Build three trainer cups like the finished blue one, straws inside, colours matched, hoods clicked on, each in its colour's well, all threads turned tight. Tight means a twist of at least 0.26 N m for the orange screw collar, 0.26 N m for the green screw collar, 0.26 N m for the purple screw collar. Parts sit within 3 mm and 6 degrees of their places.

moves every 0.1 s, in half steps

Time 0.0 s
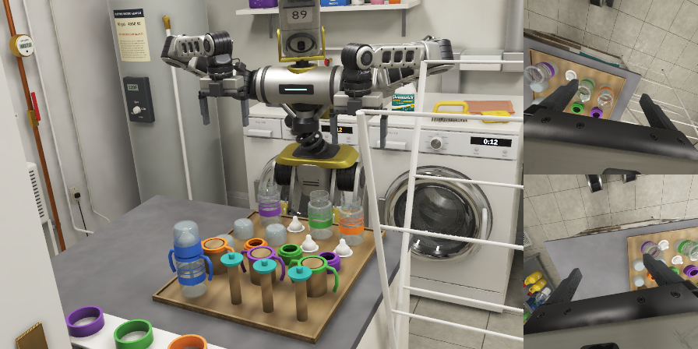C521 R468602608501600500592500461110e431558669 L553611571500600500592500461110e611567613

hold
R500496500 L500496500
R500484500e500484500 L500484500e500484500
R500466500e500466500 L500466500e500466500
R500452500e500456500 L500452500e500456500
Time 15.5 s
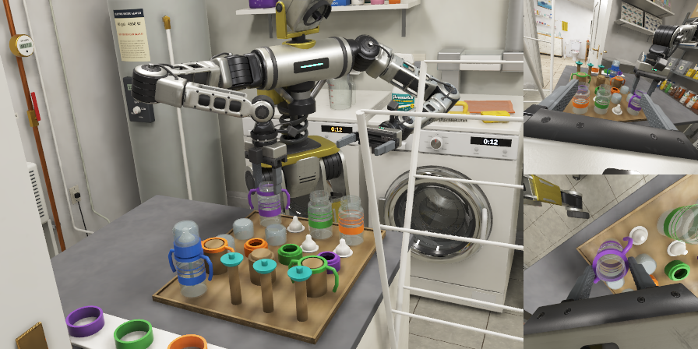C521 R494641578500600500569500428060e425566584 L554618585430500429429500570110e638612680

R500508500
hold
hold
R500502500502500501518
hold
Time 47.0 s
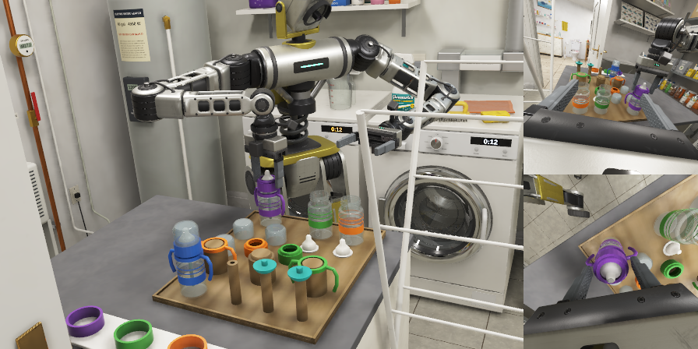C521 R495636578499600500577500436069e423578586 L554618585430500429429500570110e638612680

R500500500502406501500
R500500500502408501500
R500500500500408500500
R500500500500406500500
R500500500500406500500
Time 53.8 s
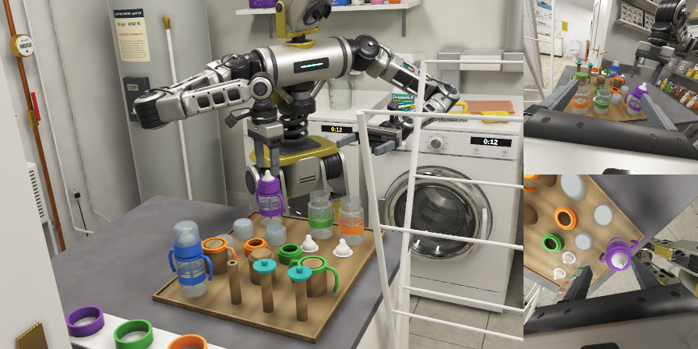C521 R495624572500600500448500585069e425583585 L554618585430500429429500570110e638612680

R506506445499416502500
R505550445499414502500
R506582445500414500500
R506594447500416500500
R505588451500422500500
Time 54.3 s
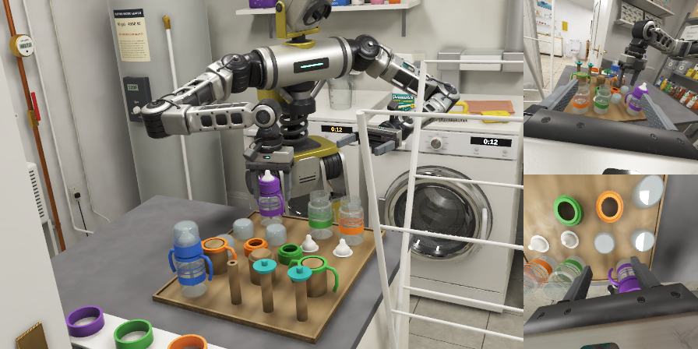C521 R497641558499600501403499523069e429588582 L554618585430500429429500570110e638612680

R504570461498440499500
R502550473498458499500
R500526485498478499500
R500508494500492500500
hold
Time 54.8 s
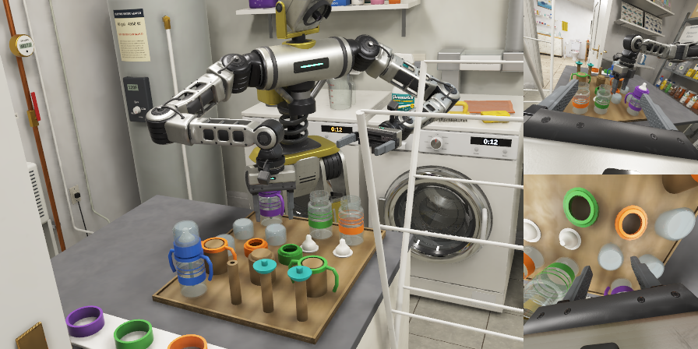C521 R497649553499600500400499496069e432592581 L554618585430500429429500570110e638612680

hold
hold
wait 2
R499516502498500499500
R501534503499500497500
R501542503
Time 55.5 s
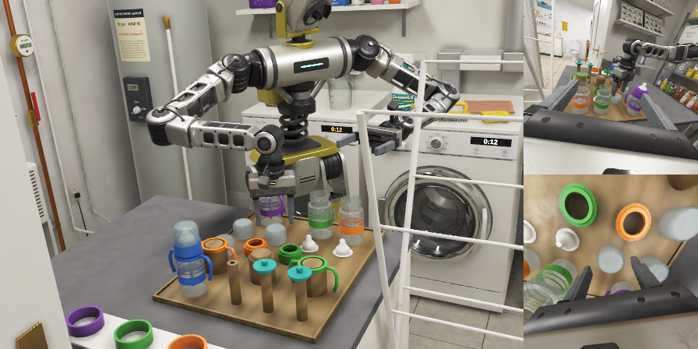C521 R498654553500600500400500497069e432593582 L554618585430500429429500570110e638612680

R500542500e502506501
R500540500
R500532500
R499520502
hold
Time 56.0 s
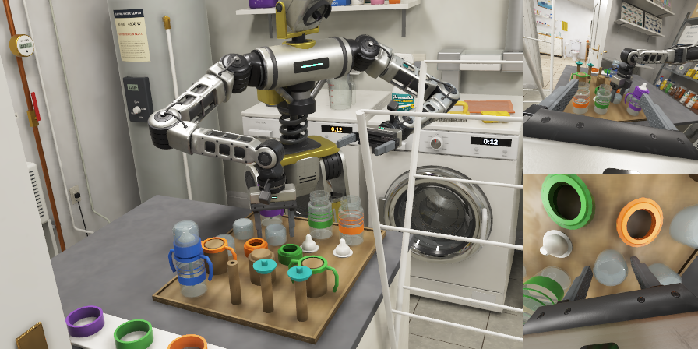C521 R497662553500600500400500497069e432595582 L554618585430500429429500570110e638612680

hold
R500500500500500500460
R500500500500500500460
R500500500500500500460
R500500500500500500490
R500500500500500500490
R500500500500500500490
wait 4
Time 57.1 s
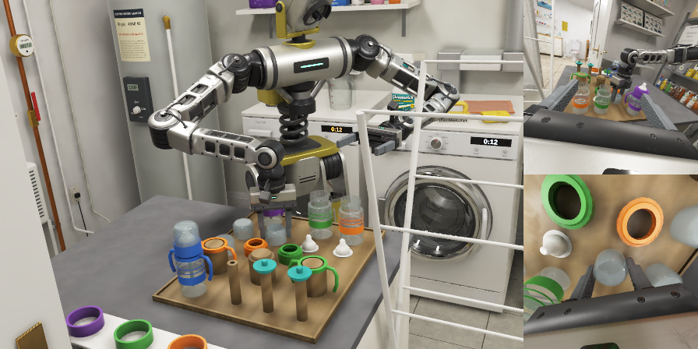C521 R497662553500600500400500497054e432595582 L554618585430500429429500570110e638612680

R499478502500498500500
R500452506500490500500
R500426515499474502500
R497410524499458502500
R495398530500448500500
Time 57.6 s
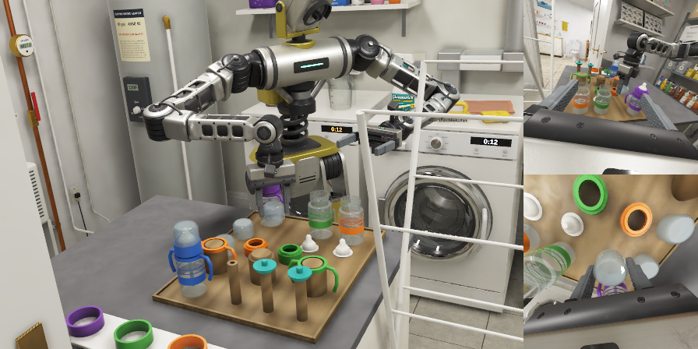C521 R497645557500600499404500474054e430590582 L554618585430500429429500570110e638612680

R496394534502444501500
R496394534502444501500
R496400534502442501500
R496428541502434501500
R497458545501424503500
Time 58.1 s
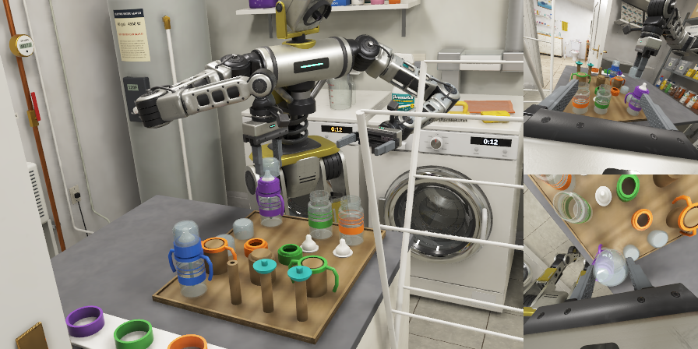C521 R496621567500600499433500425054e427582583 L554618585430500429429500570110e638612680

R495484549502418501500
R493500548502418501500
R495506542500428500500
R496506532500444500500
R498502518502470501500
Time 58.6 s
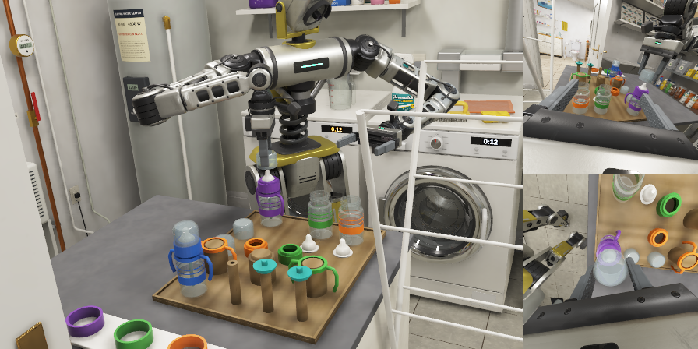C521 R494621578500600499491499400054e425581585 L554618585430500429429500570110e638612680

R500500506502490501500
R500500500
hold
hold
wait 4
R501522503
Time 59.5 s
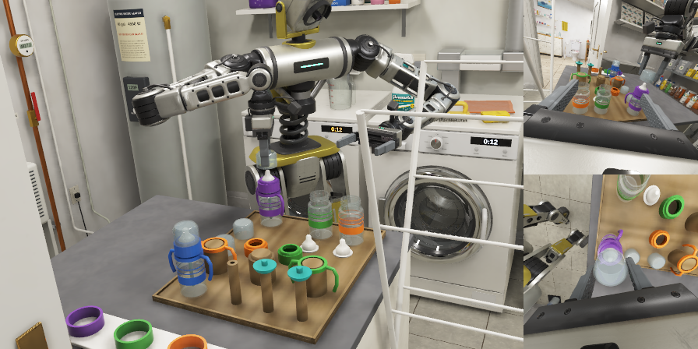C521 R494621578500600500492500400054e425581585 L554618585430500429429500570110e638612680

R501542503
R501540503e492502506
R500528500
R500520500
R500518500
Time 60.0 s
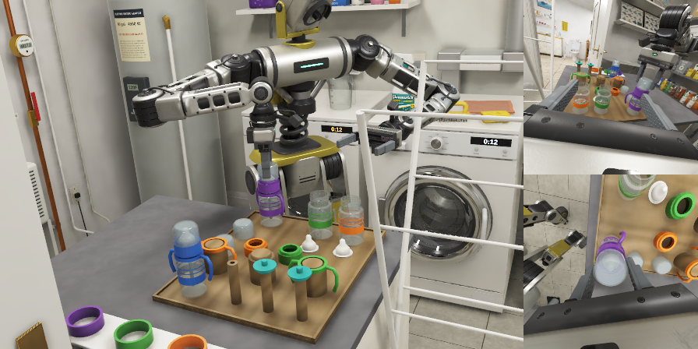C521 R495629578500600500492500400054e424582586 L554618585430500429429500570110e638612680

R500510500
hold
R500500500
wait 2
R500504500
R500508500
R500512500
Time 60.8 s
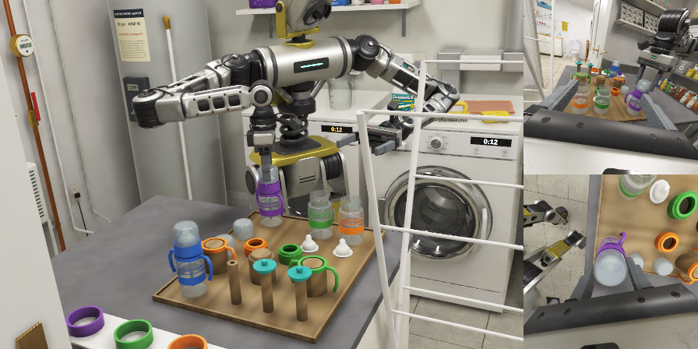C521 R495631578500600500492500400054e423582586 L554618585430500429429500570110e638612680

R500516500
R500518500
R500520500
hold
hold
R500504500
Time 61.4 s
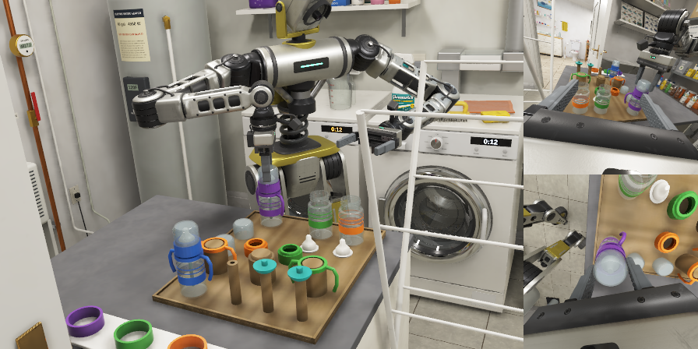C521 R495631578500600500492500400054e423583586 L554618586430500429429500570110e638612680

R500506500
R500508500
R499508502500500500518
hold
hold
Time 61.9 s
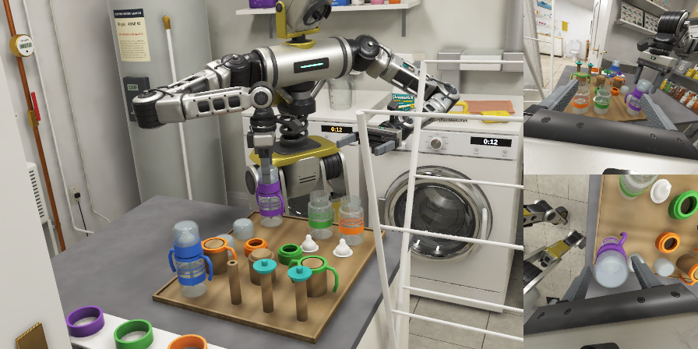C521 R495632578500600500492500400072e423583586 L554618585430500429429500570110e638612680

hold
hold
hold
R501514498
R501526498
R500530500498500499500
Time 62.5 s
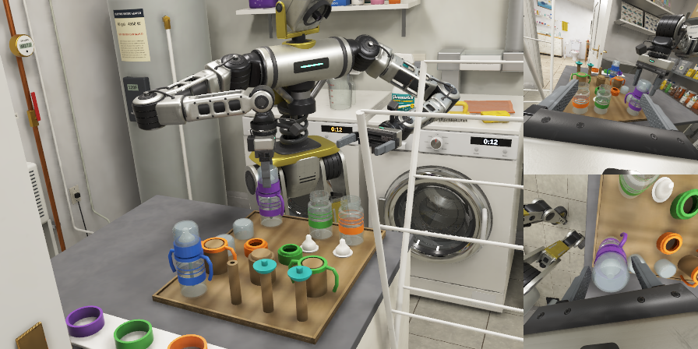C521 R495635578500600500492500400072e423584586 L554618585430500429429500570110e638612680

R500526500
R500516500
R500506500
hold
R500500500500498500460
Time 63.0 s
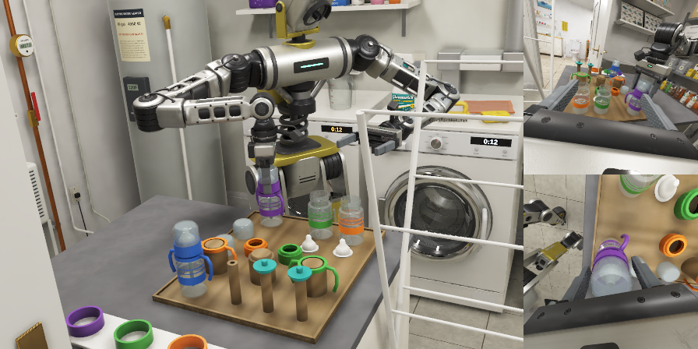C521 R495639578500600499492499400072e423585587 L554618585430500429429500570110e638612680

R500500500500500500460
R500500500500500500460
R500500500500500500490
R500500500500500500490
R500500500500500500490
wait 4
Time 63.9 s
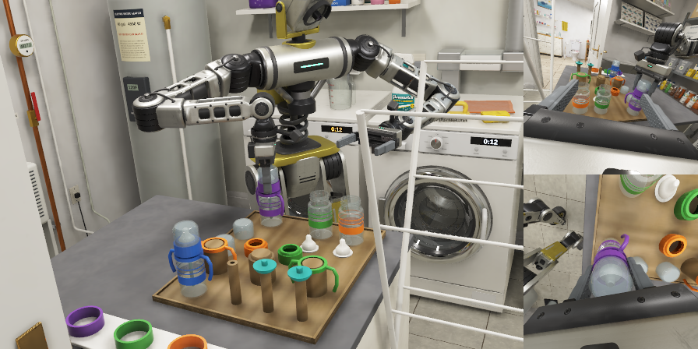C521 R495639578500600499493499400057e423585587 L554618585430500429429500570110e638612680

R506476502500496500500
R518448503502492501500
R544426507502478501500
R570416511500464500500
R584410513500456500500e595472431
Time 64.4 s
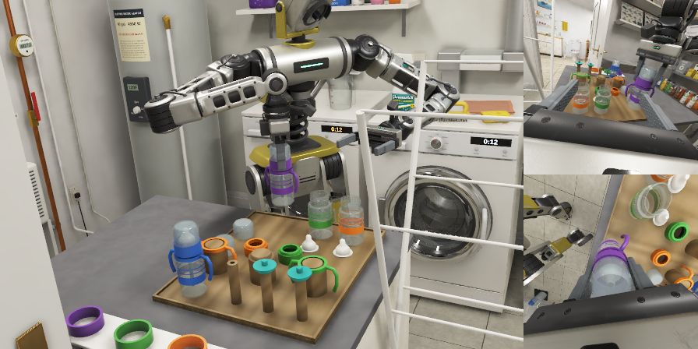C521 R506622580500600500513500401057e433584579 L554618585430500429429500570110e638612680

R588408515500454500500e601434437
R588406515500452500500e594404452 Le503500499
R588406515500452500500e591392470
R588404513500454500500e589398484
R590408515501454498500e591408497
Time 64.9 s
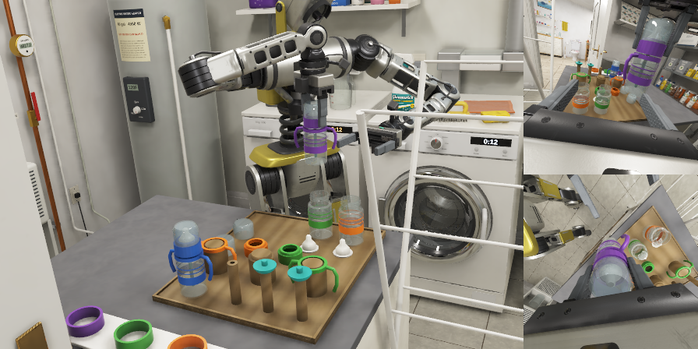C521 R529597584499600500554501416057e459561567 L554618585430500429429500570110e638612680

R593418516501450498500e591412509
R600434516498446499500e596428515
R598482516498448499500
R590530515501452498500
R564550509501466498500
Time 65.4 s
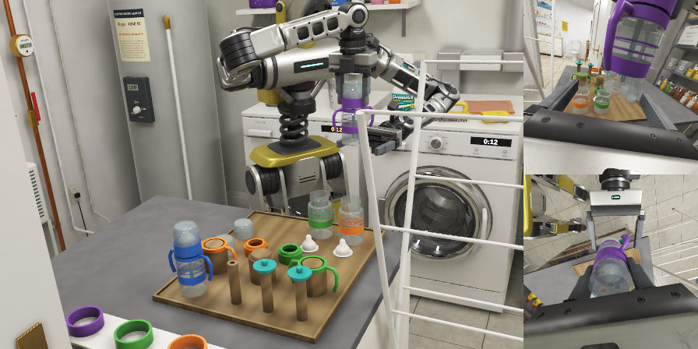C521 R554591589499600500586501449057e485548570 L554618585430500429429500570110e638612680

R538544506501478498500
R518526503
R504510499
hold
hold
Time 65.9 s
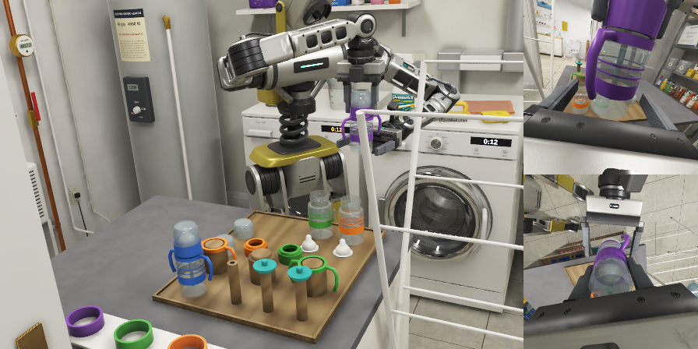C521 R558595589500600500589500455057e489552569 L554618585430500429429500570110e638612680

L500500500500500500460
L500500500500500500460
L500500500500500500460
L500500500500500500460
L500500500500500500490
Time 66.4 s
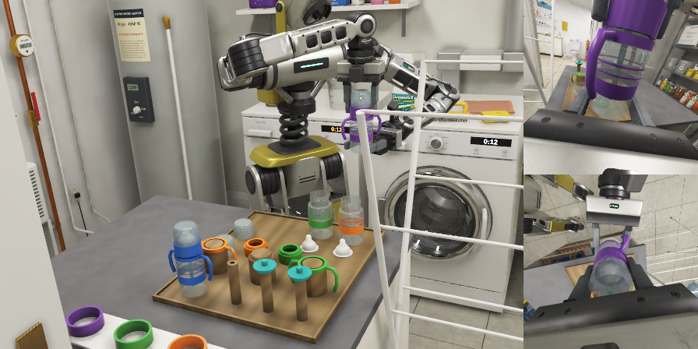C521 R558595589500600500589500455057e489552569 L554618585430500429429500570059e638612680

L500500500500500500490
L500500500500500500490
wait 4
R500500500500514500500
R500500500500532500500
R500500500500554500500
R500498500500568500500
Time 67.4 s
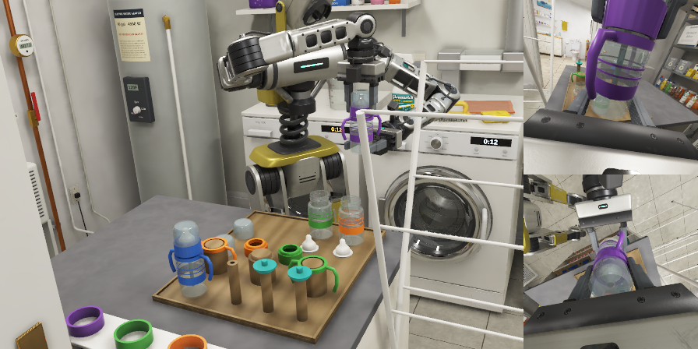C521 R558595589500600500577500436057e489551570 L554618585430501429429500570059e638612680

R499498502500578500500
R499500502500580500500
R500500500500574500500e500482506
R500498500500564500500
R500498500500550500500
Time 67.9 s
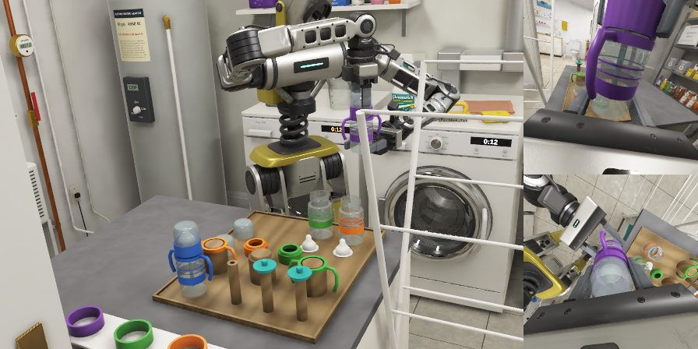C521 R558595589500600500515500401057e488547571 L554618585430501429429500570059e638612680

R500500500500540500500
R500498500500536500500
R500498500500536500500
R500498500500536500500
R500498500500536500500
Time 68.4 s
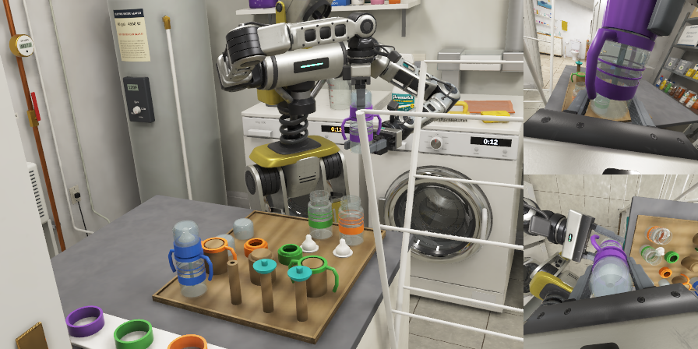C521 R558595589500600500480500402057e488545571 L554618585430501429429500570059e638612680

R500498500500534500500
R500498500500534500500
R500498500501534498500
R500498500501536498500
R500498500500536500500
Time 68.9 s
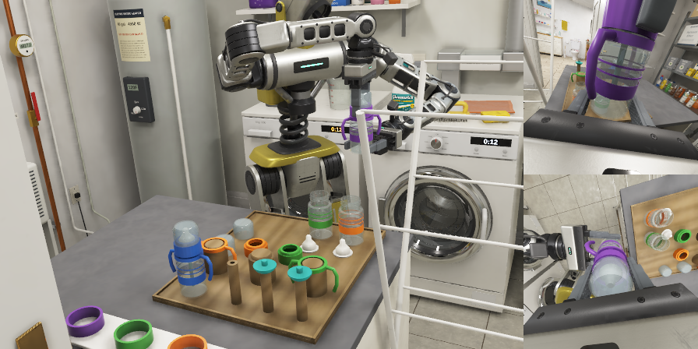C521 R558596589500600500450500414057e488544572 L554618585430501429429500570059e638612680

R502498501500534500500e498486506
R500498500500534500500
R500498500501536498500
R500498500501536498500
R500498500500534500500
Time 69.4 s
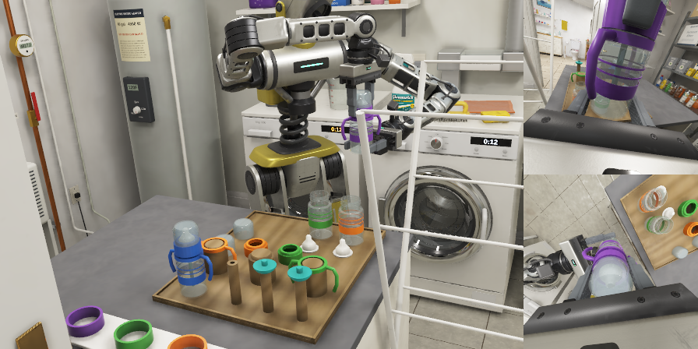C521 R558596589500600500427500432057e487541573 L554618585430501429429500570059e638612680

R502498501500534500500
R502498501498536499500
R500498500499536497500
R500498500501536498500
R501498498501538498500
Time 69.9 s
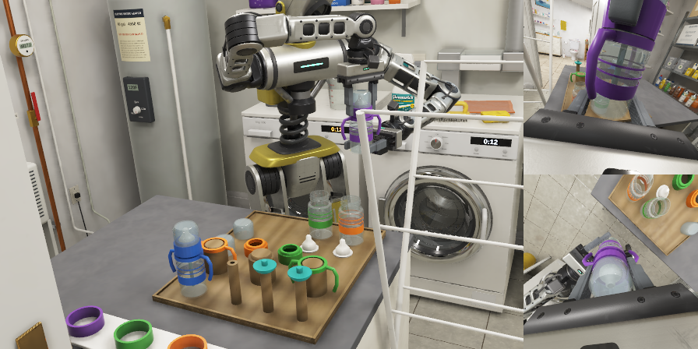C521 R558596589499600500408500461057e487539574 L554618585429501430430500571059e639611680

R501498498500536500500
R500498500498528499500
R500500500500494500500 L500500500500500500500
hold
hold
